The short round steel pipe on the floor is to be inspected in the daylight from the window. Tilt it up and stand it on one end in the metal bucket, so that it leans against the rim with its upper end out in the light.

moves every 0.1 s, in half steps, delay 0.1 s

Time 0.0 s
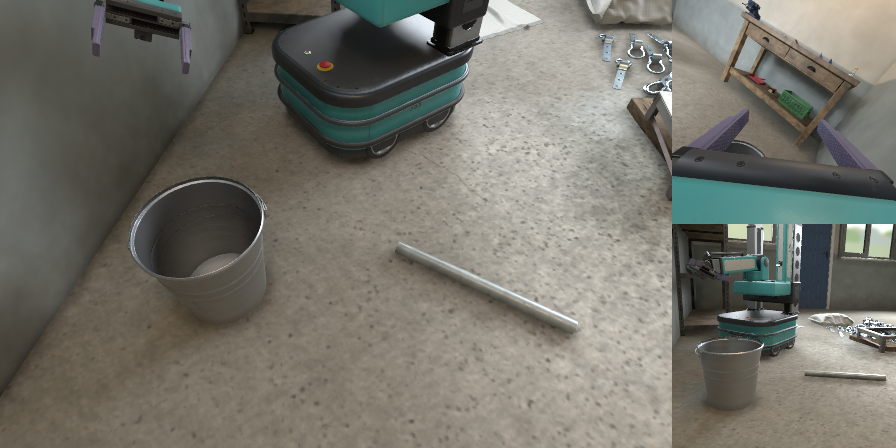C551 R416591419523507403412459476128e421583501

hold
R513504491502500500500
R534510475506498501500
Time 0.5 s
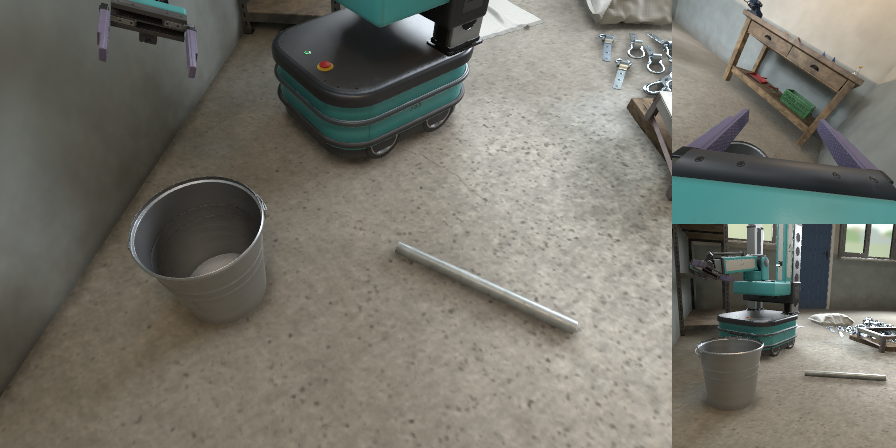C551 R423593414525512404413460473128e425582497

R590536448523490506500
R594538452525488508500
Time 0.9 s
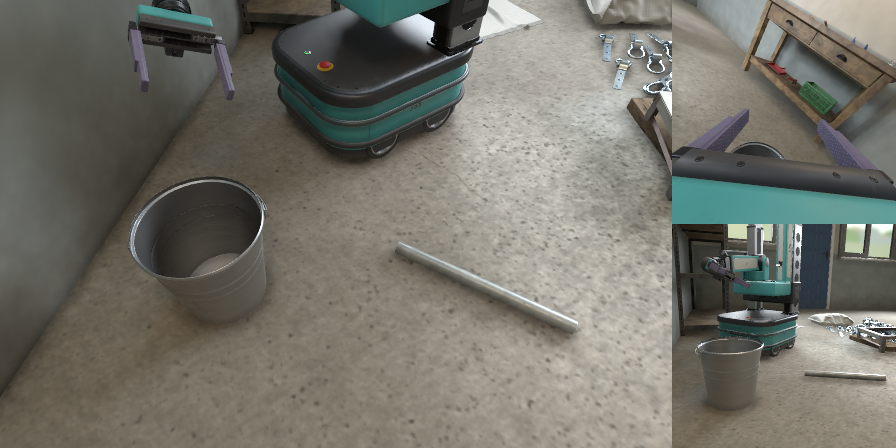C551 R442601404531529410417461459128e438579485

R597546464531486509500
R598546468531486509496
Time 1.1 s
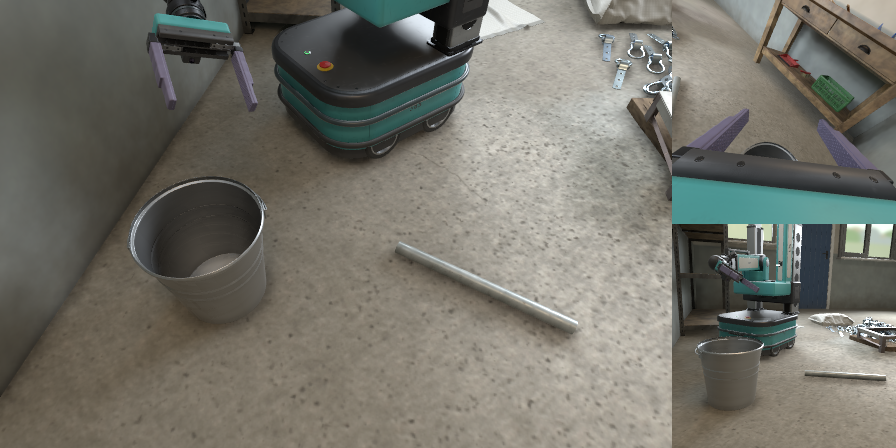C551 R452606400534540415421463451128e444576479

R598550472531486507500
R598550476533486507494
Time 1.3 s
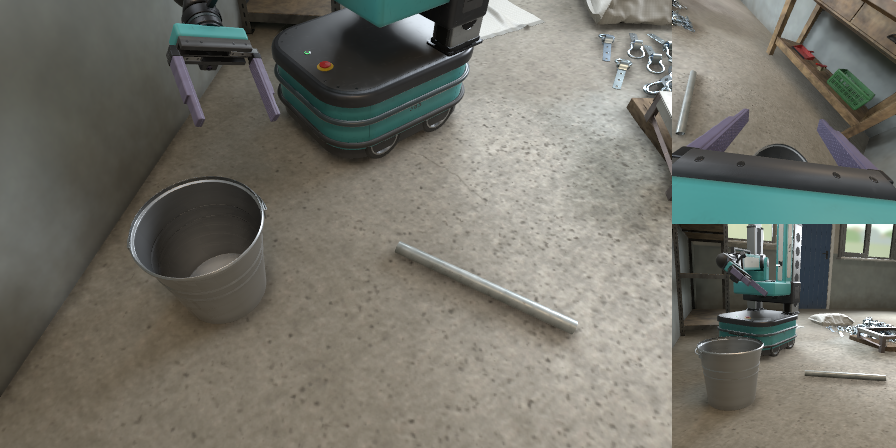C551 R463611397536550422424467444128e451575472

R598550478533486509500
R599550480531486509500
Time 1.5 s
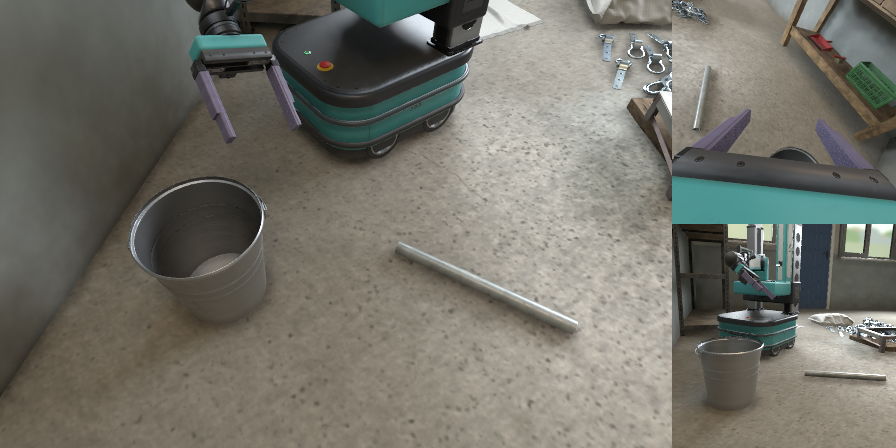C551 R473617394538561430428472436122e458573465

R599552482529486508500
R597554484529486508496
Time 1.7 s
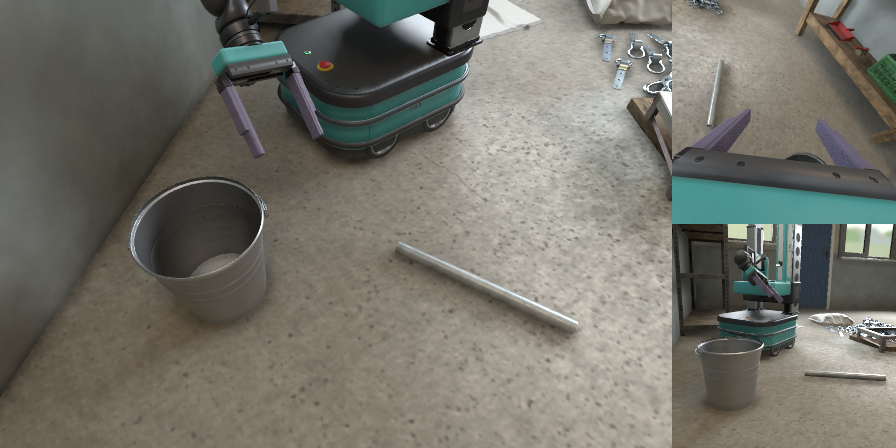C551 R483622392540569439432477430122e466573458

R597552486529488508500
R597552488529488508500
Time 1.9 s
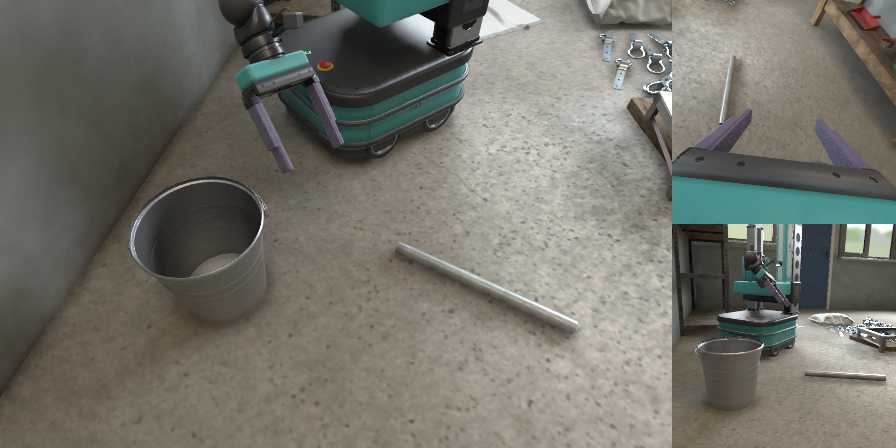C551 R493628391540576448436482425118e474574450

R597554490527488508500
R595554490525490506495
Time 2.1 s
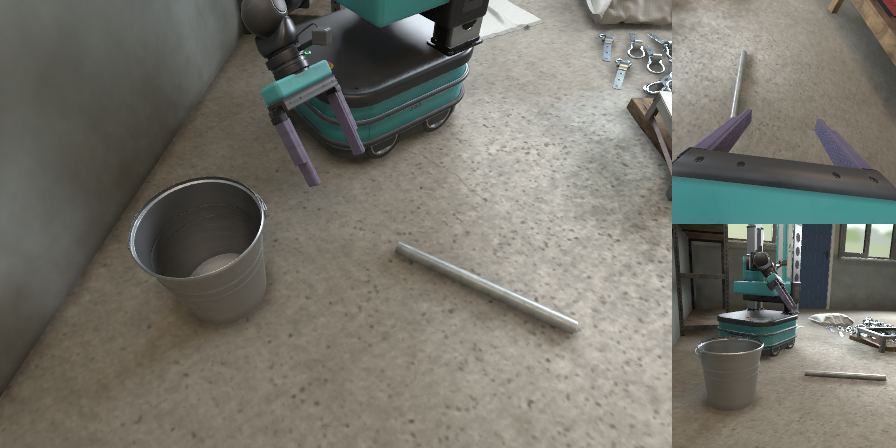C551 R504633389540582458440488421118e482575443

R594554492520490504500
R594554492518490504500
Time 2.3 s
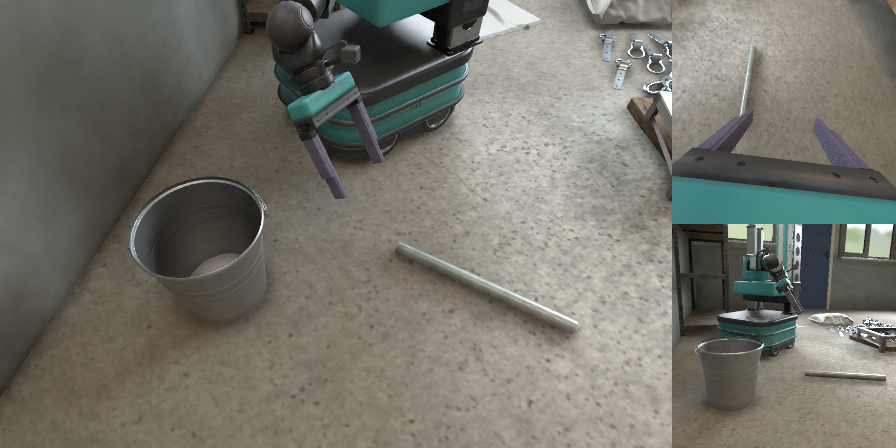C551 R513639388539585466443493418113e491578437

R596556494516492505500
R596556494512496503496
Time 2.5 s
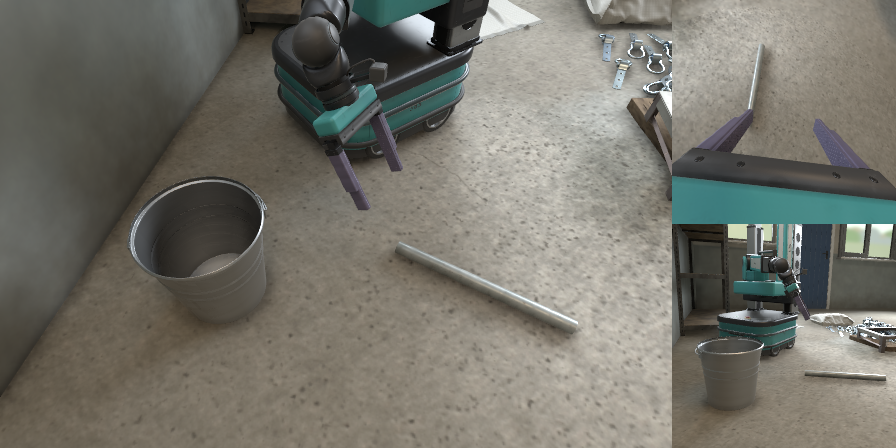C551 R524645388539588472445498416113e499581432

R592558494508498501500
R592558494
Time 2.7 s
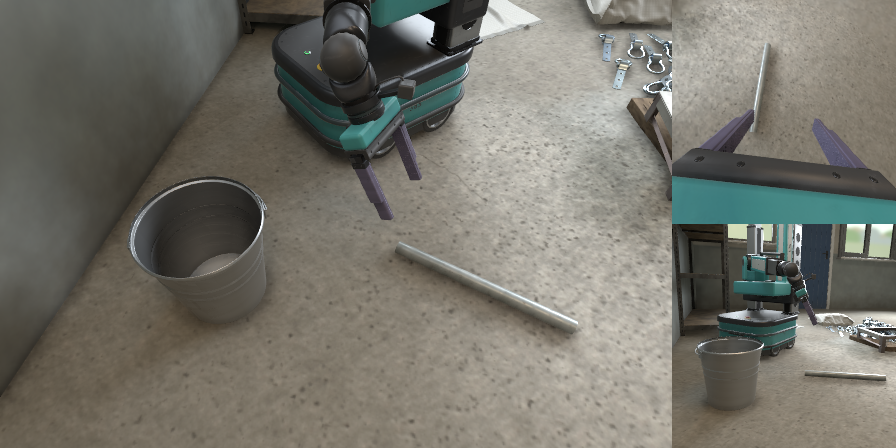C551 R533651387538589476446500416109e508586429

R592560496
R590562498498500500496
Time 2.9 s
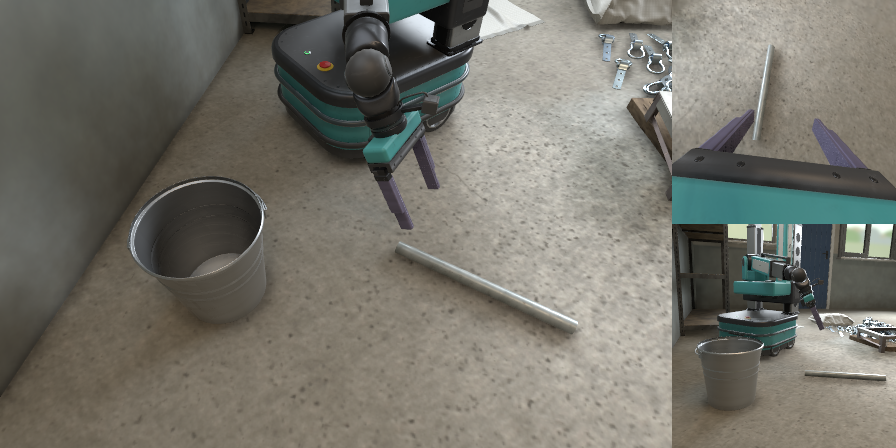C551 R543658387538589476446500416109e516591428

R586564501
R585566503
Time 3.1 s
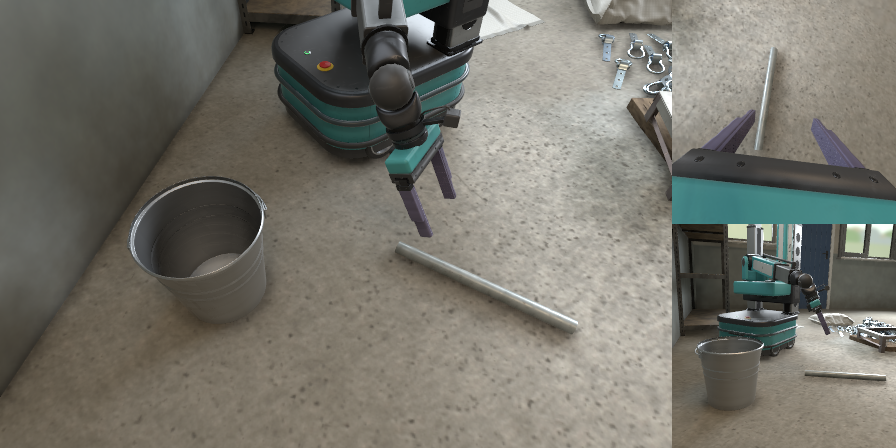C551 R552664386538589475446499416105e524597428

R583572507
R579576513
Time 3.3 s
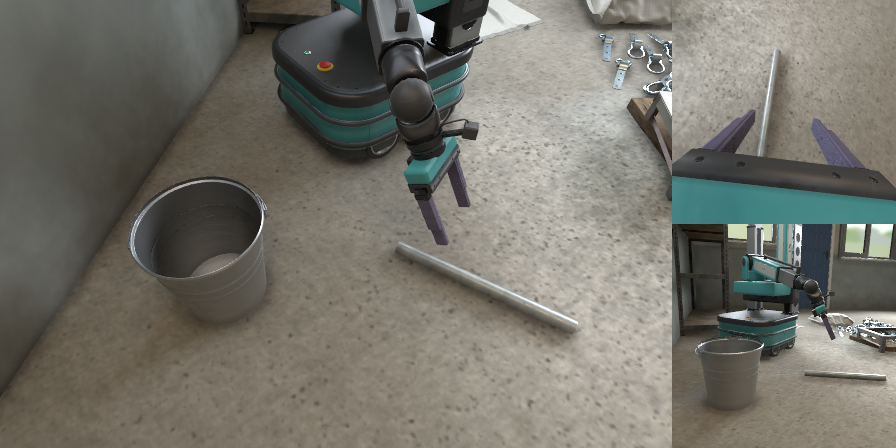C551 R561672387538589475446500416105e532603428

R566576518
R550574522
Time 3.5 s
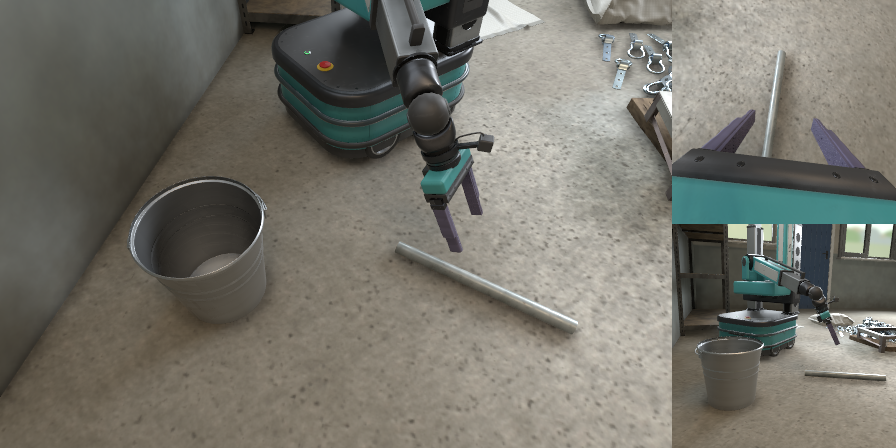C551 R568680389538589475446499416105e538610430

R532560519
R517540517
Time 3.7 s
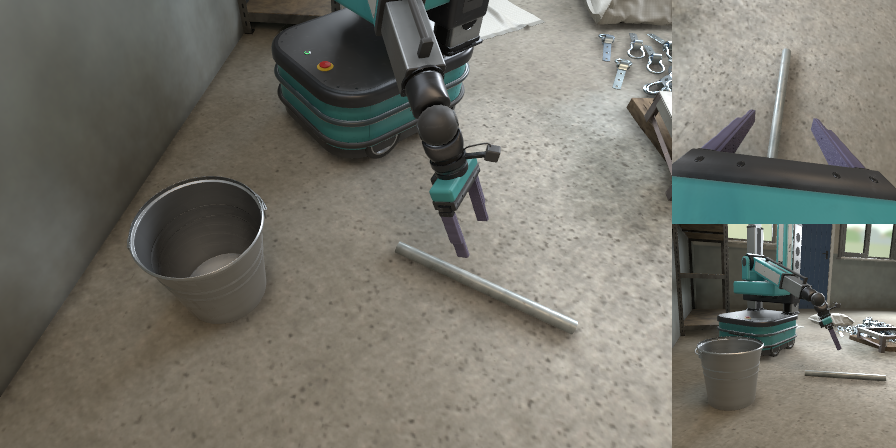C551 R572687391538589475446500416105e541616431

R505520510
hold
